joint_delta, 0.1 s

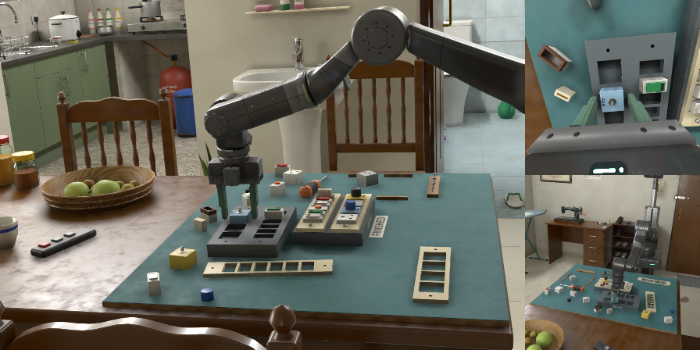R joints 5 78 30 -3 72 86, 792 -142 58, -1 -5 -100, -100 1 0, 56. Torso joints 479. Base. Camera 413 1401 573, 20 -94 -26, -98 -19 -7

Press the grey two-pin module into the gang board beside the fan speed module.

R500497499501505500500 B500500500
